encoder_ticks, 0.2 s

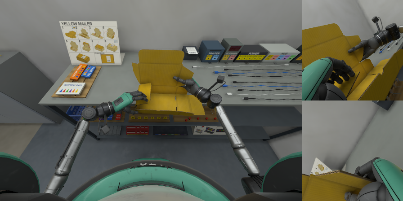R joints 2 24 -5 101 97 -31 34, 528 -133 993, 26 96 14, 94 -22 -25, 0, tips 16 41 124, 22 53 121, 1 57 127, -14 62 123, -27 67 110. L joints -13 18 -5 122 79 -52 -53, 384 53 930, 25 -62 -74, -50 57 -65, 70, tips 15 -4 124, 21 -89 125, 5 -90 126, -13 -90 121, -27 -90 109. Torso joints 312. Base. Head 0 50. Camera 100 0 1360, 60 0 -80, 0 -100 0
2075,2319,1986,3199,3153,1692,2437,0,16,41,124,22,53,121,1,57,127,-14,62,123,-27,67,110,1900,2252,1997,3436,2951,1461,1446,70,15,-4,124,21,-89,125,5,-90,126,-13,-90,121,-27,-90,109,312,0,0,2048,2047,2618

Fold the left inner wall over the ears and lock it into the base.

2074,2321,1977,3192,3146,1691,2448,0,17,61,115,20,41,114,2,51,124,-13,56,122,-28,63,109,1918,2270,1964,3438,2877,1470,1415,70,15,-5,124,21,-89,125,4,-90,125,-13,-90,121,-27,-92,108,312,0,0,2048,2048,2617
